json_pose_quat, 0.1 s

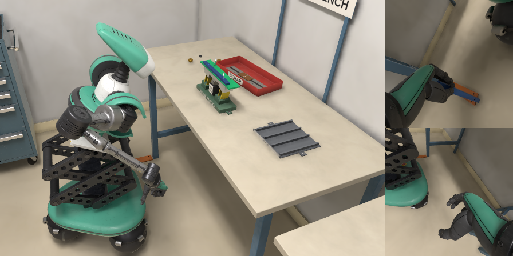R 189 -444 629, -34 0 -94, 72 65 -26, 66, tips 15 6 124, 24 87 126, 6 87 126, -10 40 66, -21 39 60. L 207 496 203, 16 11 -98, -82 57 -7, 0, tips 15 -41 123, 24 -52 125, 6 -57 125, -10 -43 56, -22 -42 51. Base. Camera 6 -1492 1750, 27 77 -58, 95 -32 2
{"right": {"position": [0.189, -0.444, 0.629], "rotation": [0.155, -0.413, -0.894, 0.074], "gripper": 0.066, "thumb": [0.015, 0.006, 0.124], "index": [0.024, 0.087, 0.126], "middle": [0.006, 0.087, 0.126], "ring": [-0.010, 0.040, 0.066], "little": [-0.021, 0.039, 0.060]}, "left": {"position": [0.207, 0.496, 0.203], "rotation": [0.097, -0.464, 0.880, 0.009], "gripper": 0.000, "thumb": [0.015, -0.041, 0.123], "index": [0.024, -0.052, 0.125], "middle": [0.006, -0.057, 0.125], "ring": [-0.010, -0.043, 0.056], "little": [-0.022, -0.042, 0.051]}, "base": [0.000, 0.000, 0.000]}

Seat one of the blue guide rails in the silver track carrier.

{"right": {"index": [0.023, 0.087, 0.126], "ring": [-0.010, 0.040, 0.065]}, "left": {"position": [0.214, 0.497, 0.203], "rotation": [0.098, -0.464, 0.880, 0.009], "thumb": [0.017, -0.068, 0.110], "index": [0.022, -0.044, 0.121], "middle": [0.004, -0.031, 0.106], "ring": [-0.010, -0.042, 0.056]}}
